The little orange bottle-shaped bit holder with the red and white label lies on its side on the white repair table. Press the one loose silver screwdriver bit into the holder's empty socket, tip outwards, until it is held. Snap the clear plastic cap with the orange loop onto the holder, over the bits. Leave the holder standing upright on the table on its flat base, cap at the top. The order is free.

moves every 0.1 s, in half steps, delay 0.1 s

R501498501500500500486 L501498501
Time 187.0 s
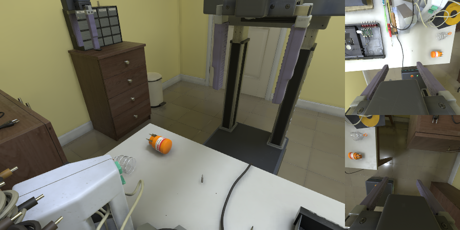C531 R431532417500600500420500560080e451470432 L528532319500600500420500560080e543470339

R513498488497492497500 L511498512
R531496466490478492500 L524498532
R554494440482460489500 L543498556
R571492421477444486500 L558498575
R586488410472436485500 L567498585
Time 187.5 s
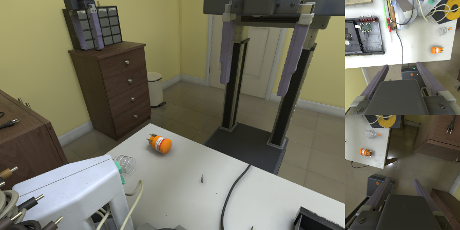C531 R438532408507599492410509542066e454470429 L534532327500600500420500560080e548470345

R588482409470436484500 L568498587
R590478412465436486500 L568498587
R590474415464436487500 L567498588
R590472418464438490500 L567498588
R590468421459440491500 L567498588
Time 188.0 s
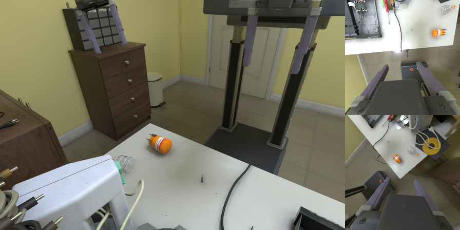C531 R461528386528593475405524482066e461470419 L551532349500600500420500560080e564470367

R590462423458440492500 L567498588
R590460429456442494500 L565498586
R587458432456446494500 L564498582
R579458441458452495500 L559498576
R563464453463462496500 L550498563
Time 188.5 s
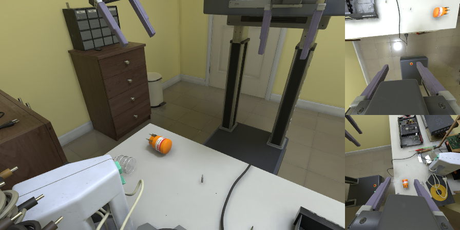C531 R484519367550578463429512431066e469470409 L567532371500600500420500560080e581470389

R547470465472472499500 L536498548
R528480480482482498500 L521498529
R512490492
hold
hold
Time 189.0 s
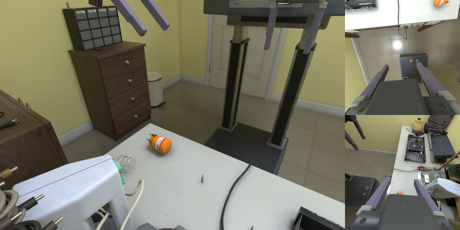C531 R493514361558571460443500418066e473470405 L574532380500600500420500560080e589470400

hold
hold
L501498501
hold
R501498501
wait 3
R500500500 L501500501
R500506500e500508500 L501508501e500508500
R500516500e500518500 L501516501e500518500
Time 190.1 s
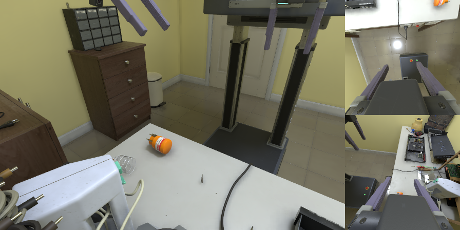C531 R493514361558571460443500418066e473470405 L574532380500600500420500560080e589470400

R501526501e500528500 L500528500e500528500
R501536501e501538501 L500536500e500538500
R501544501e501544499 L500544500e500544500
R500552500e503546497 L500552500e500546500
R500558500e504546496 L500558500e500546500
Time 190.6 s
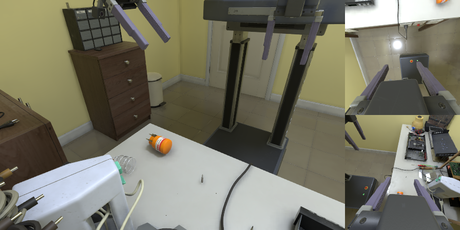C531 R493522361558571460443500418066e473477405 L574540380500600500420500560080e589477400

R500556500e504546496 L501558501e500546500
R501552501e501546499 L501558501e501546501
R501552501e501546499 L501558501e500546500
R500552500e500546500 L500558500e500546500
R500550500e500546500 L500556500e500546500
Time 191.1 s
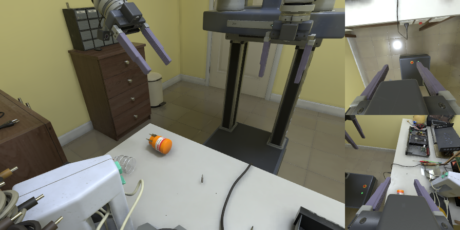C531 R493535361557572460443500418066e473490405 L574553380500600500420500560080e589490400

R500550500e500546500 L500558500e500546500
R501550501e501546501 L501556501e500546500
R501550501e500546500 L501556501e500546500
R500550500e500546500 L500556500e500546500
R500554500e501546499 L500560500e500546500
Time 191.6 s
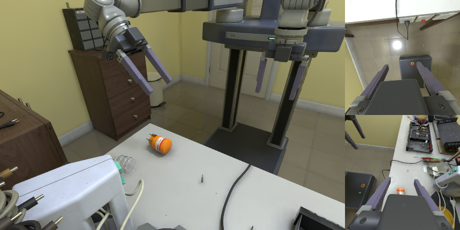C531 R493548361557572460443500418066e473503405 L574565380500600500420500560080e589503400

R500554500e501546499 L500558500e500546500
R501552501e501546501 L501558501e500546500
R501552501e500546500 L501560501e500546500
R500550500e500546500 L500558500e500546500
R500550500e500546500 L500558500e500546500
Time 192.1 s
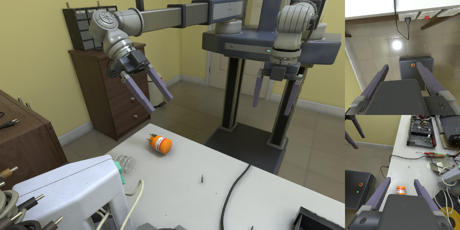C531 R493560361557572461443500418066e473515405 L574578380500600500420500560080e589515400

R500552500e500546500 L500558500e500546500
R500552503e501546501 L501558501e500546500
R501550501e501546501 L500558500e500546500
R500550500e500546500 L500556500e500546500
R500546500e499546501 L500552500e500546500
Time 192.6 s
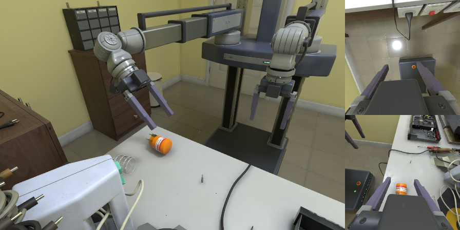C531 R493573361557572460443500418066e473527405 L574590380500600500420500560080e589527400

R500538500e496546504 L501544501e501546501
R501526501e497534503 L501532501e500534500
R501514501e499518501 L500516500e500518500
hold
hold
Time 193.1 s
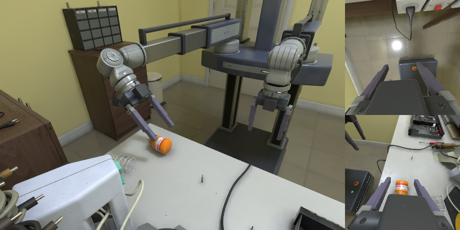C531 R493581361558571460443500418066e473537405 L574600380500600500420500560080e589537400

R500498500 L501498501
R500504500e500506500 L501504501e501506501
R500518500e500520500 L500518500e500520500
R500536500e500536500 L500536500e500536500
R500548500e501546499 L500548500e500546500
R500550500e503548500 L501552501e500548500
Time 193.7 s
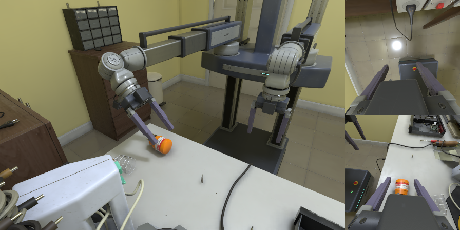C531 R493585361558571460443500418066e473541405 L574603380500600500420500560080e589541400

R501546501e500548500 L500546500e500548500
R501532501e499536501 L500534500e500536500
hold
R500500500
hold
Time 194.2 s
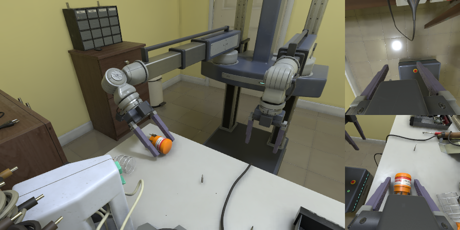C531 R493595361558571460443500418066e473551405 L574614380500600500420500560080e589551400

hold
R500498500500500500460
R500498500500500500460
R501498501500500500460
R501498501500500500460
R500498500500500500460
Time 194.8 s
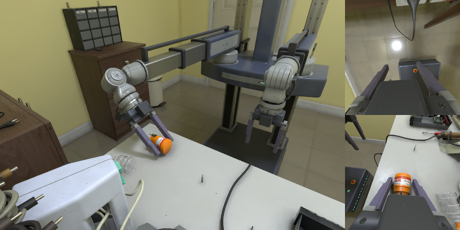C531 R493595361558571460443500418053e473550405 L574613380500600500420500560080e589550400

R500498500500500500460
R500498500500500500490
R501498501500500500490
R501498501500500500490
hold
R500498500
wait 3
R500492500 L501494501
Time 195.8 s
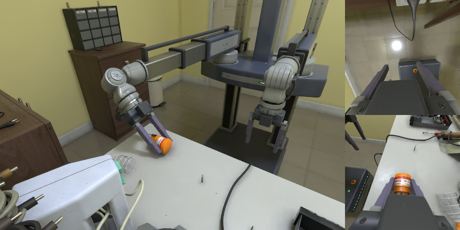C531 R493595361558571460443500418044e473550405 L574613380500600500420500560080e589550400

R500480500e501482501 L501480501e500482500
R501468501e501470501 L500468500e500470500
R501464501e501466501 L500464500e500466500
R500476500e501478501 L500476500e500478500
hold
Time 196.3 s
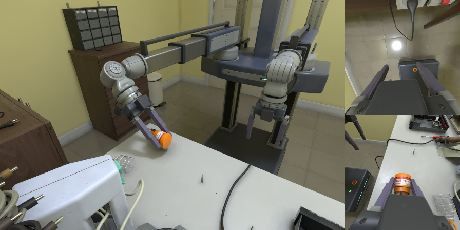C531 R493589361558571460443500418044e473546405 L574608380500600500420500560080e589546400

hold
R501498501
hold
hold
R500498500506510495500
R500498500519524485500
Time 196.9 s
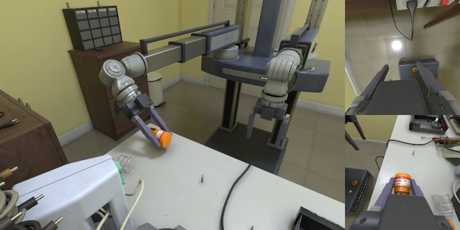C531 R493589361558571460443501418044e473545405 L574607380500600500420500560080e589545400

R500498500535542476500
R500498500548558467500
R501498501556568460500
R501498501557572459500
R500498500557572459500
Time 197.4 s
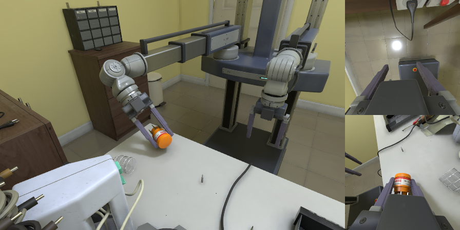C531 R493589361558571460419543460044e473545405 L574607380500600500420500560080e589545400

R500498500557570459500
R500498500559570457500
R500498500559572457500
R500498500559572457500
R500498500557570459500
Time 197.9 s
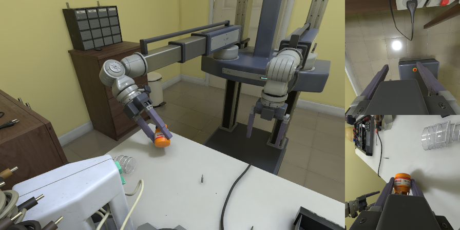C531 R493589361558571460441571539044e473545405 L574607380500600500420500560080e589545400

R500498500559572457500
R501498501559572457500
R501498501557570459500
R500498500557570459500
R500498500556568460500
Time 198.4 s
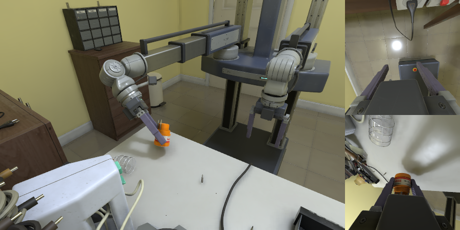C531 R493589361558571460506545589044e473545405 L574607380500600500420500560080e589545400

R500498500551564464500
R500498500541552471500
R500496500531540477500
R501496501519524485500
hold
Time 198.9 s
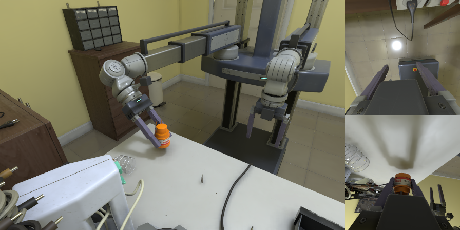C531 R493589360558571459555503583044e473545405 L574607380500600500420500560080e589545400

hold
R500498500
hold
R500500500 L501500501
hold
R500502500 L500502500
R500504500 L500504500
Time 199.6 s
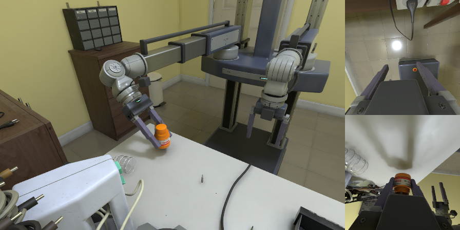C531 R493589361558571459557501582044e473545405 L574608380500600500420500560080e589545400

R501506501 L500506500
R501506501 L501506501
R501506501 L500506500
R499506501 L500506500
R499508501 L500508500
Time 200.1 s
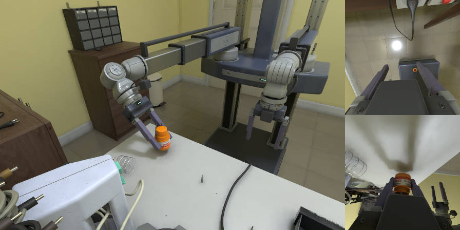C531 R493591361558571459557501582044e473547405 L574610380500600500420500560080e589547400

R500508500 L501508501
R500508500 L501508501
R500508500 L500508500
R501508501 L500510500
R501508501 L500508500
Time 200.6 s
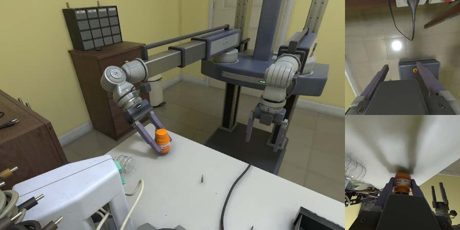C531 R492594361558571460557501582044e472549405 L574612380500600500420500560080e589549400

R501508501 L501508501
R500506500 L501506501
R500506500 L500506500
R500504500 L500506500
R500504500
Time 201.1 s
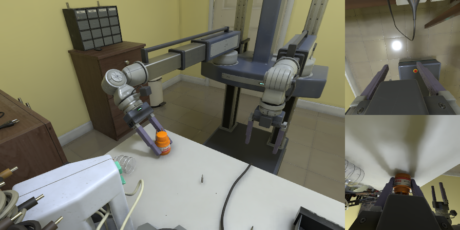C531 R493596361558570460557501582044e473551405 L574614380500600500420500560080e589551400

R500504500 L500504500
L500502500
hold
hold
hold
R501500501500500500518
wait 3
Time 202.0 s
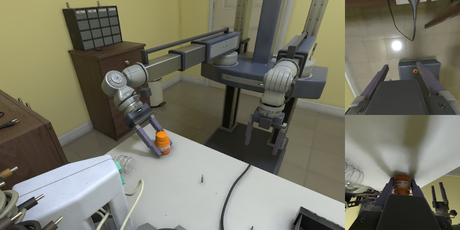C531 R492597361558570460557500582044e472553405 L574615380500600500420500560080e589553400

R501500501
hold
hold
hold
R504498502
R504490502e504490502 L500490500e500490500
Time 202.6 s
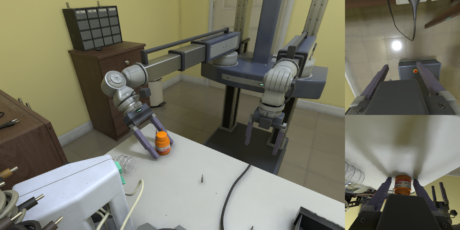C531 R492597360558570459557500582062e472553405 L574615380500600500420500560080e589553400

R504476502e503476500 L500474500e500476500
R501458501e501462501 L501456501e500462500
R500444500e497454503 L501444501e501454501
R500436500e493452504 L500436500e500452500
R500438500e494454503 L500436500e500454500
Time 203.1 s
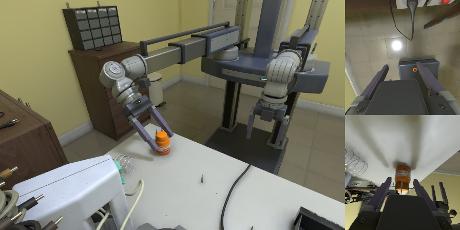C531 R493588361559570459557500582062e472546405 L574607380500600500420500560080e589546400

R499444501e499454501 L500440500e500454500
R500448500e500454500 L501440501e501454501
R501446501e500454500 L500438500e500454500
R501446501e500454500 L500440500e500454500
R501444501e499454501 L500438500e500454500
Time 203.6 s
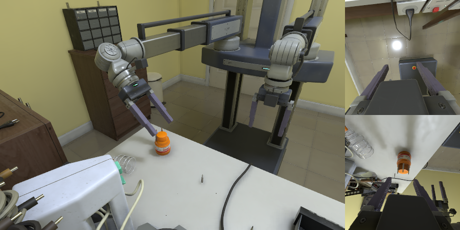C531 R493576361559569459557500582062e472533405 L574595380500600500420500560080e589533400

R500450500e501454499 L501444501e501454501
R500462500e504458496 L501456501e501458501
R500478500e503476497 L500474500e500476500
L500492500
hold
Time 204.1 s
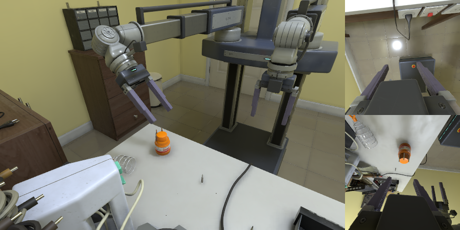C531 R492567361558570460557500582062e472522405 L574585380500600500420500560080e589522400

hold
hold
R517514492498484515460
R538530482494464529460
R557544470492444545460
R561550463490428555460
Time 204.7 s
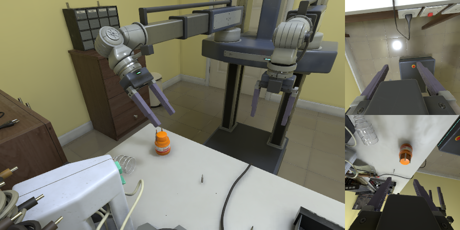C531 R496570359556575465546507588060e477523401 L574585380500600500420500560080e589523400

R559550454490418558500
R552544450493414555500
R544536444495412554500
R537528439496412549500
R530520438498416545500
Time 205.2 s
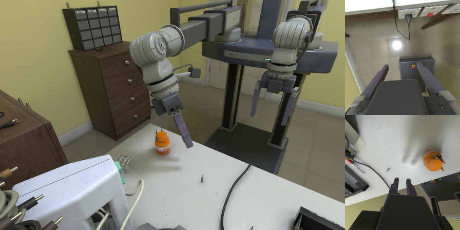C531 R510582347530595489471520594020e502523376 L574585380500600500420500560080e589523400

R523512439501424540500
R516504450503440530500
R510500461503458521500
R505498479501478513500
R503498494500492506500
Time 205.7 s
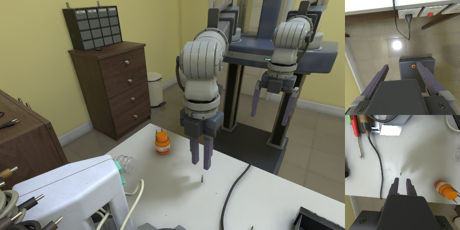C531 R516585333502600500419502559020e521523357 L574585380500600500420500560080e589523400

hold
hold
R501498501
R503498500
hold
hold
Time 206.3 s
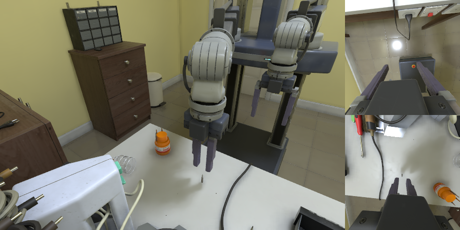C531 R516586332500600500417500556020e523523356 L574585380500600500420500560080e589523400

hold
R501502501 L500502500
R501516501e500518500 L500516500e500518500
R501530501e500532500 L500530500e500532500
R499538501e497540500 L501540501e501540501
R499534501e497536500 L501534501e501536501
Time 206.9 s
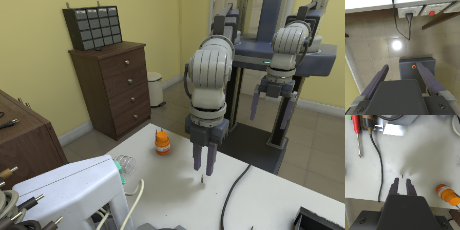C531 R517590332500600500417500556020e524526356 L574590380500600500420500560080e589526400

R499518501e499520499 L500518503e500520500
L499504501
hold
hold
hold
R500498500500500500480
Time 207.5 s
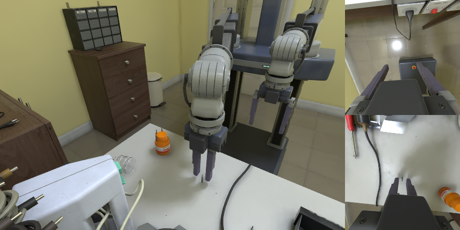C531 R516593332500600500417500556020e524531356 L574593380500600500420500560080e589531400

hold
hold
R501498501
hold
hold
hold
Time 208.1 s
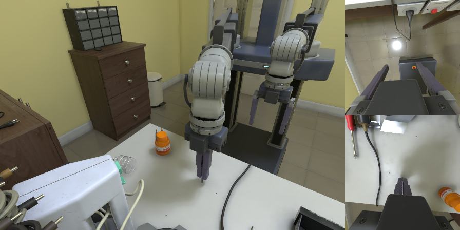C531 R517594332500600500417500556002e524531356 L574593380500600500420500560080e589531400

hold
R500494500 L500496500
R500484500e500486500 L500484500e500486500
R499466501e499470501 L501468501e500470500
R500450503e499458501 L501450501e501458501
R500442503e499452501 L501442501e500452500
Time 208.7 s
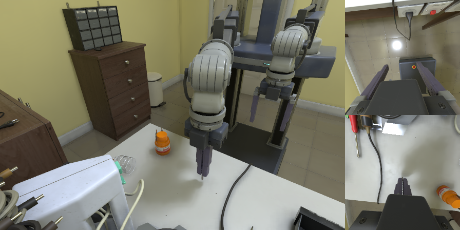C531 R516589332500600500417500556002e524528356 L574589380500600500420500560080e589528400

R500438500e500452500 L499438501e500452500
R500440500e499454499 L499440501e500454500
R500450500e500454500 L499450501e500454500
R501466501e500468500 L500466500e500468500
hold
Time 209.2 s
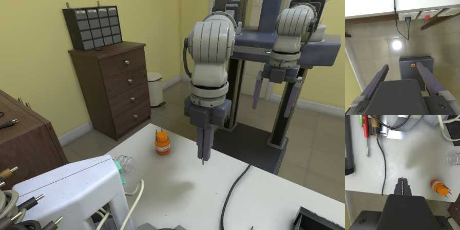C531 R516577332500600500417500556002e524515356 L574577380500600500420500560080e589515400

hold
hold
hold
R496498504
R484498520
R468498542
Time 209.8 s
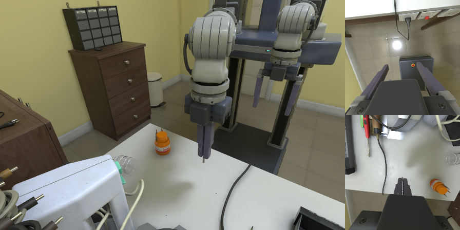C531 R516577332500600500417500556002e523514356 L574577380500600500420500560080e589514400

R450498567
R437498582
R429498592
R432498589
R446498571
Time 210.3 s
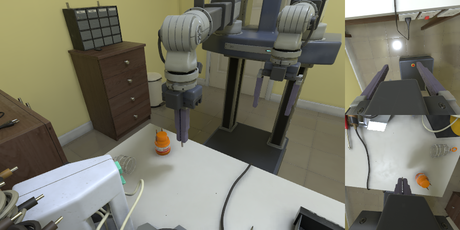C531 R503577349500600500417500556002e512514372 L574577380500600500420500560080e589514400

R462498548500500500500
R482498522
R494498508
R500498500
hold
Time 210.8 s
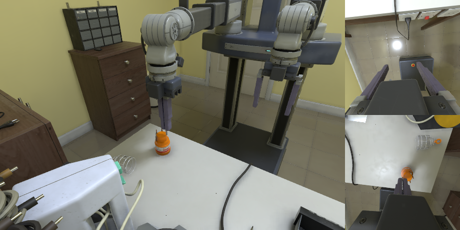C531 R494577360500600500417500556002e505514382 L574576380500600500420500560080e589514400

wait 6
L501500501
R501500499
R501502499 L501504501
R501506501 L500506500
R500506503 L500506500
R499506501 L500506500
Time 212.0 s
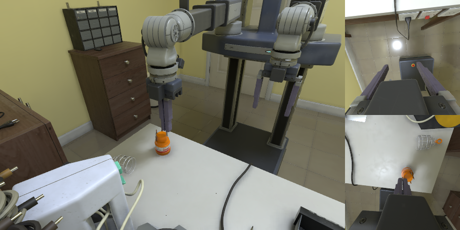C531 R495578360500600500417500556002e506515382 L574578380500600500420500560080e589515400

R500506500 L500506500
R500508500 L499508501
R501508501 L500508503
R500508500 L501508501
R500508500 L500508500
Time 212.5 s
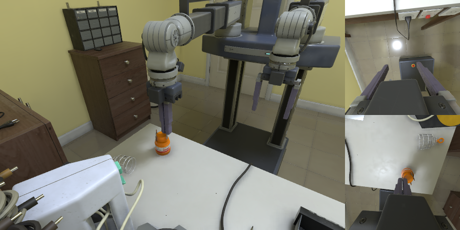C531 R495580360500600500417500556002e505517382 L574580380500600500420500560080e589517400

R500508500 L500508500
R501508501 L500508500
R501506501 L501506501
R500504500 L500504500
R500498500 L500498500
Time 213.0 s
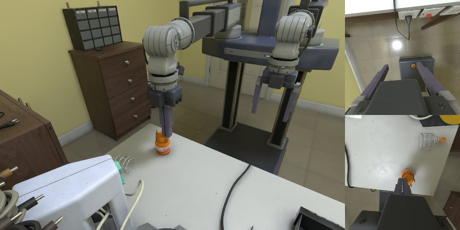C531 R495582359500600500417500556002e506519382 L574582380500600500420500560080e589519400

hold
hold
hold
hold
R501498501500500500512
hold
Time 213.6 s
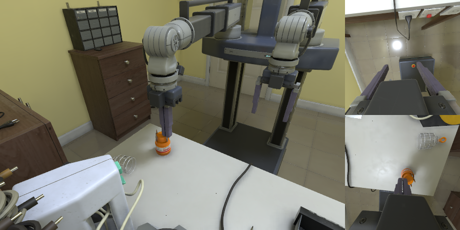C531 R495582359500600500417500556002e505519382 L574582380500600500420500560080e589519400

hold
hold
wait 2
R499496501 L501496501
R499486501e500488500 L501486501e500488500
R500476500e500478500 L500476500e500478500
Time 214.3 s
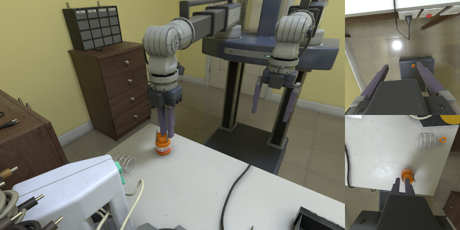C531 R495582360500600500417500556014e506519382 L574582380500600500420500560080e589519400

R500470500e500474500 L499472501e500474500
R500480500e500482500 L499480501e500482500
hold
hold
R493498498498482491540
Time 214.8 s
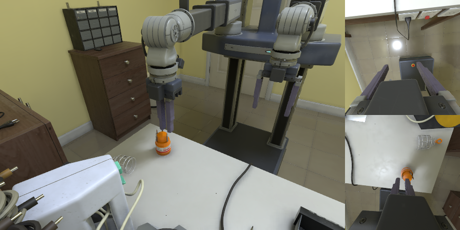C531 R495577359500600500417500556014e505515382 L574577380500600500420500560080e589515400

R486496494494464484540
R475494488487444474540
R470488484480428469540
R464482479472422469540
R463476474466420472536
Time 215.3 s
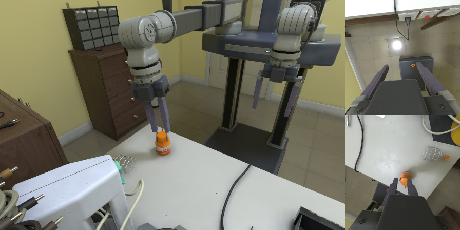C531 R490577357517598495404518522030e492515382 L574578380500600500420500560080e589515400

R459470473459420475500
R455466471452422477500
R453460470446424479500
R452456468441426483500
R450454469438434489500
